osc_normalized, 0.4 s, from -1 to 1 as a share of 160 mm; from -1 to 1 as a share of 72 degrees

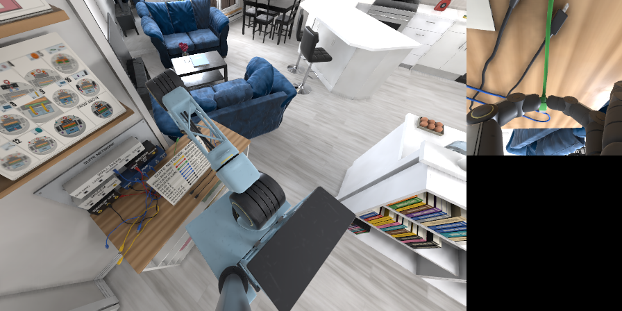R 782 -167 876, 18 -32 -93, 95 30 8, 8, tips 0 -17 157, 30 118 163, 0 13 160, -30 126 156. Base. Camera -7 158 1898, 41 -35 -84, -65 -76 0

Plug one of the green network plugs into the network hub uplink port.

[0.095, 0.227, 0.118, 0.006, 0.048, 0.341, 1.00, 0.000, 0.000, 0.000, 0.000, 0.000, 0.000, 0.000, 0.000, 0.000, 0.000, 0.000, 0.000, 0.000, 0.000, 0.000]
